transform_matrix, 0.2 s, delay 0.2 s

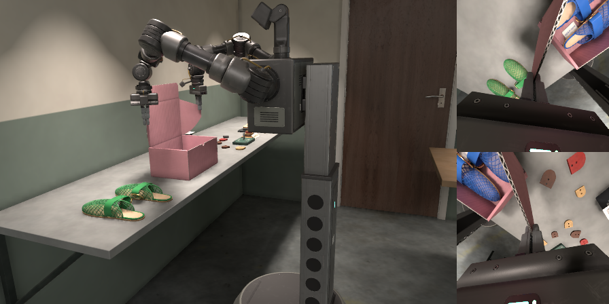R 593 -298 277, 0 -2 -100, 85 -53 1, 2. L 589 184 277, 0 2 -100, -84 -54 -1, 2. Base. Camera -359 1444 522, 40 -88 -24, -91 -40 -3
right matrix: 0.527 0.850 -0.005 0.593 0.850 -0.527 -0.023 -0.298 -0.022 0.008 -1.000 0.277; gripper: 0.002
left matrix: 0.540 -0.841 -0.002 0.589 -0.841 -0.540 0.022 0.184 -0.019 -0.010 -1.000 0.277; gripper: 0.002
base: 0.000 0.000 0.000

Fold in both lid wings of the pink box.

right matrix: 0.841 0.541 -0.013 0.557 0.541 -0.841 -0.016 -0.261 -0.019 0.007 -1.000 0.276; gripper: 0.000
left matrix: 0.849 -0.529 -0.011 0.553 -0.529 -0.849 0.015 0.146 -0.017 -0.007 -1.000 0.277; gripper: 0.000
